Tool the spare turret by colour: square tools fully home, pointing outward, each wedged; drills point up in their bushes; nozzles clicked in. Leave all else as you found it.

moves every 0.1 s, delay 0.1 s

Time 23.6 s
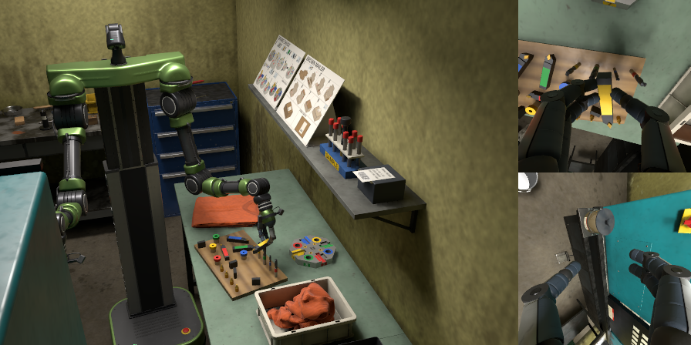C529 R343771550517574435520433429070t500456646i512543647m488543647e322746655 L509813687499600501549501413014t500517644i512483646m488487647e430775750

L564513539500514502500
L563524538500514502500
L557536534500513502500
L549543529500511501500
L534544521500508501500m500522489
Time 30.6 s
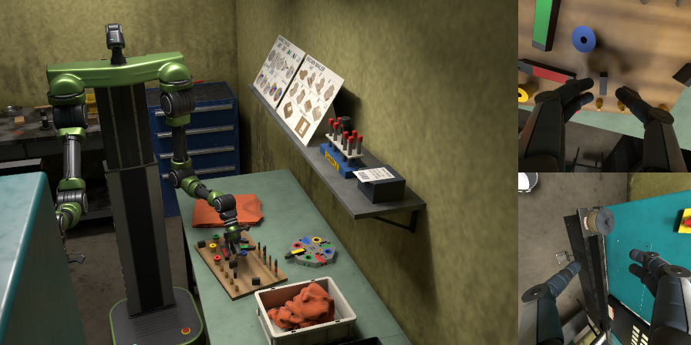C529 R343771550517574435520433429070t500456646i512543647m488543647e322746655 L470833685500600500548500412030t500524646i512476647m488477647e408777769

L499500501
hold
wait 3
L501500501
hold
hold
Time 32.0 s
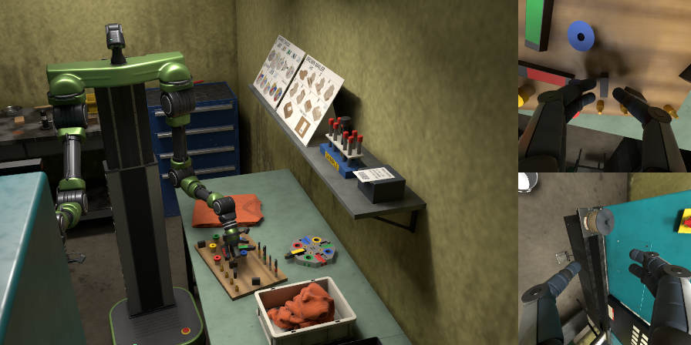C529 R343771550517574435520433429070t500456646i512543647m488543647e322746655 L470836685500600501545500411022t500520645i512480646m488480646e408777769

L500510501t500502501i500499500m500499500
hold
hold
hold
L499500501
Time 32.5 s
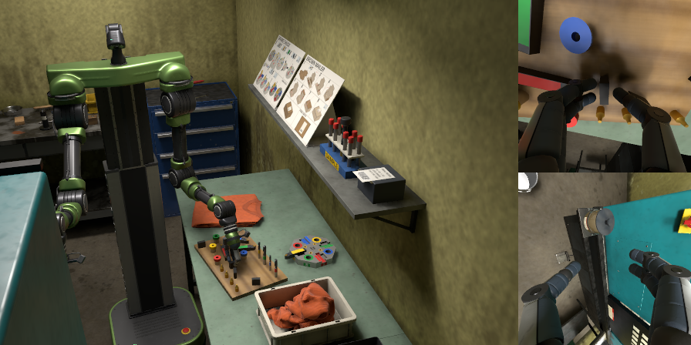C529 R343771550517574435520433429070t500456646i512543647m488543647e322746655 L470840686500600501544500410023t500521646i512480646m488481646e408777769

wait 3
Lt500495500i500504501m500504501
hold
Lt500495500i500505500m500505500
Lt500495500i500506500m500506500
Lt500495500i500506500m500506500
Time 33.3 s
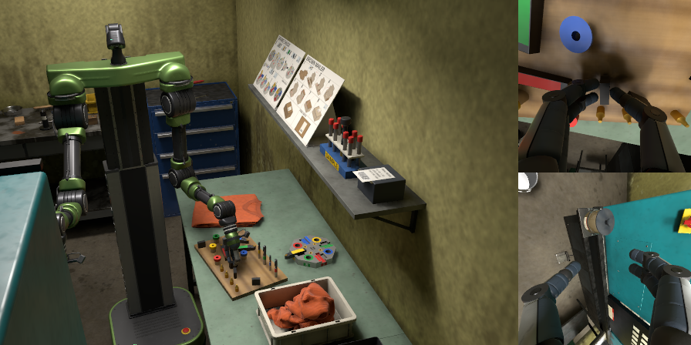C529 R343771550517574435520433429070t500456646i512543647m488543647e322746655 L470840686500600501544501410014t500516646i512484647m488485647e408777769

Lt500494500i500506500m500506500
Lt500498499i500502499m500502499
L500499501t500493496i500506497m500505497
L500497501t500487493i500510495m500509495
L501491501t500484493i500513495m500512495
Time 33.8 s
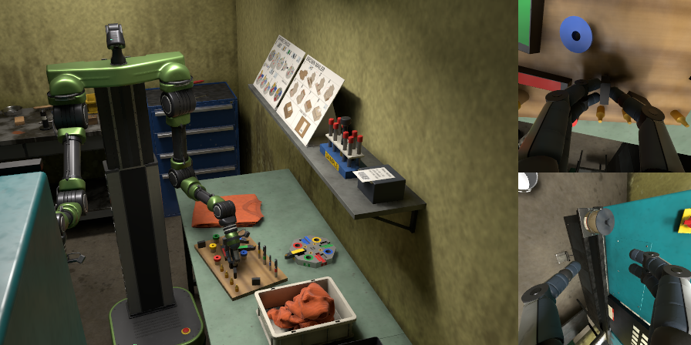C529 R343771550517574435520433429070t500456646i512543647m488543647e322746655 L470840686500600501544501410009t500514646i512487647m488487647e408777769

L505479502i500512495
L511466504t500486494
L524454507499501500500
L537448510
L551446512500501501500
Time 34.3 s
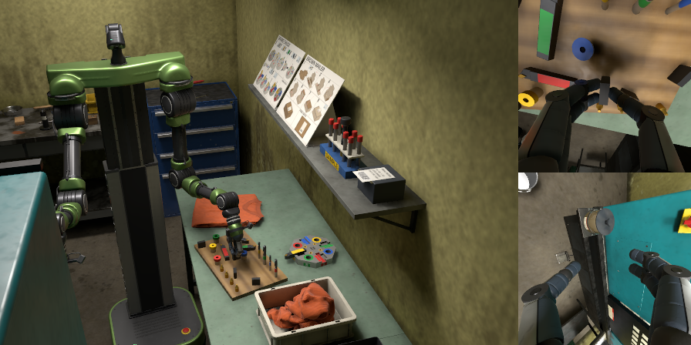C529 R343771550517574435520432429070t500456646i512543647m488543647e322746655 L475828687500600500544500410007t500512645i512487647m488488647e409778768

L558449515
L563458516500501502500
L564469517500502503500
L564483517500502504500
L564494516500501504500
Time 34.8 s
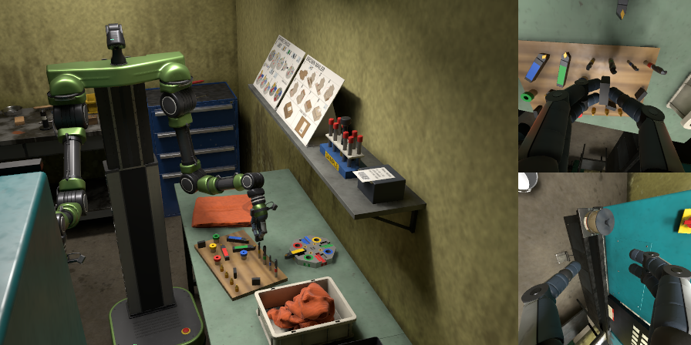C529 R343771550517574435520433429070t500456646i512543647m488543647e322746655 L502809693497600500542501409007t500512645i512487647m488488647e423777756

R499499502 L564509516500501505500
L564521516500501505500
L563535516499501505500
L561544516499501504500
L554547514499500503500
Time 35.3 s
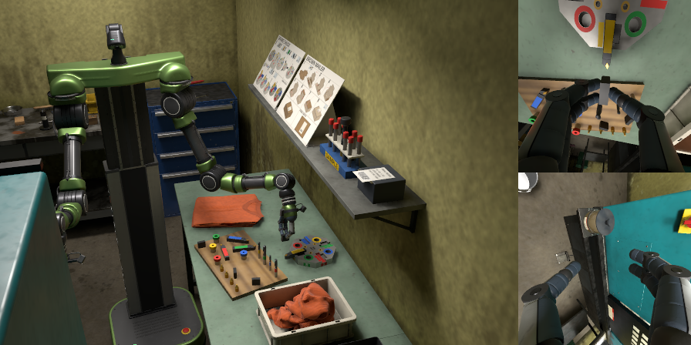C529 R343771550517574435520433429070t500456646i512543647m488543647e322746655 L528815699489599500540504409007t500512645i512487647m488488647e447770749

L545543512500500502500
L529531508500500501500
L515518505
L505508502
hold
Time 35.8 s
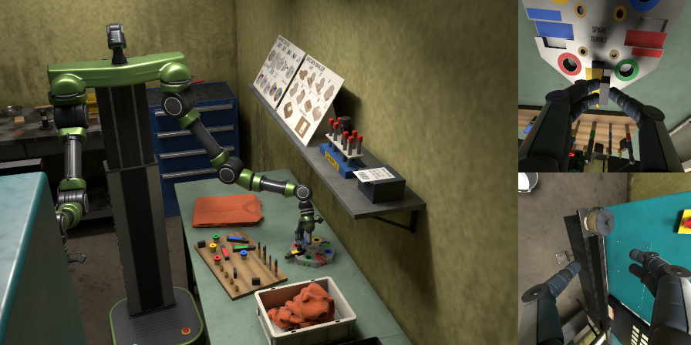C529 R343771550517574435520433429070t500456646i512543647m488543647e322746655 L546833704484599499540506408007t500512645i512487647m488488647e466759746

hold
hold
hold
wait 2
L498498501
hold
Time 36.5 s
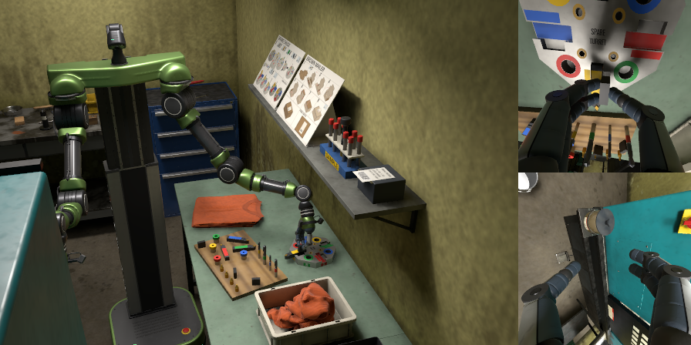C529 R343771550517574435520433429070t500456646i512543647m488543647e322746655 L547833703485599499540505408007t500512645i512487647m488488647e467759746

hold
hold
hold
hold
L498498500
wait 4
L499501501500501500500
L499503500t500487495i500513495m500513495
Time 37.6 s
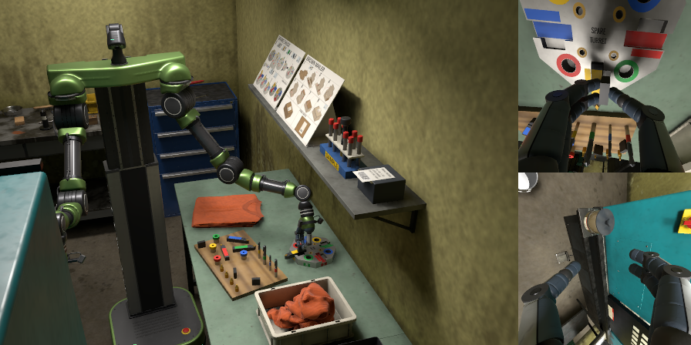C529 R343771550517574435520433429070t500456646i512543647m488543647e322746655 L546833703485599499540505408007t500512645i512487647m488488647e467759746

L499505500499502500500
L499505501
L498505502
L498504502500500500500
L498503501
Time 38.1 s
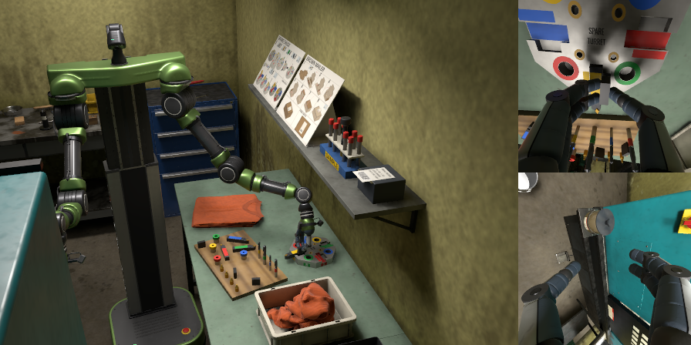C529 R343771550517574435520433429070t500456646i512543647m488543647e322746655 L546836703485599499538505408007t500513645i512488647m488488647e468758746

L499502501
L500501501
L501500502500500499500
L501500502501500498500
L499501501502500496500
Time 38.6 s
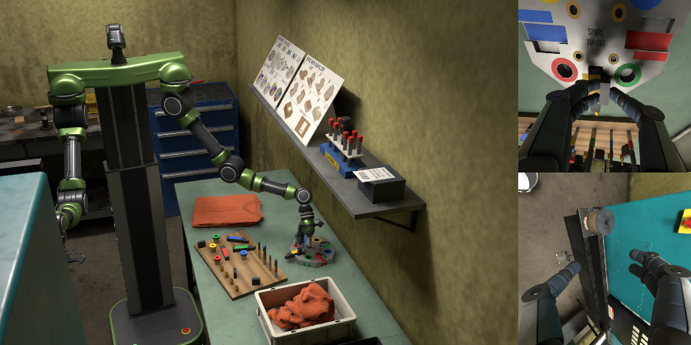C529 R343771550517574435520433429070t500456646i512543647m488543647e322746655 L546837704485599499538505408007t500513645i512488647m488488646e468758746

L498501500503500494500
L497502500503500493500
L496502500503500493500
L496503499503500494500
L496504499503500495500
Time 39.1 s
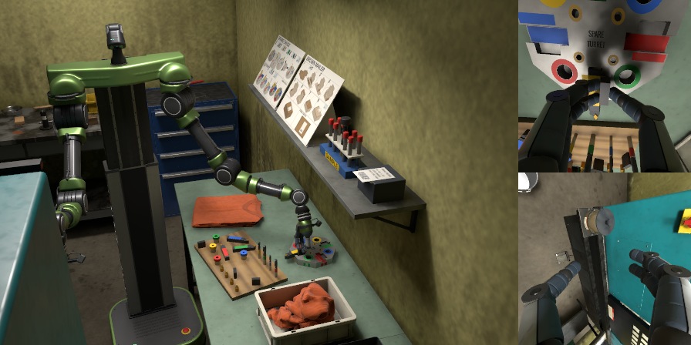C529 R343771550517574435520433429070t500456646i512543647m488543647e322746655 L546838703494600503539505408007t500513645i512488647m488488646e464761746

L496505500
L497506500
hold
L498505501
hold
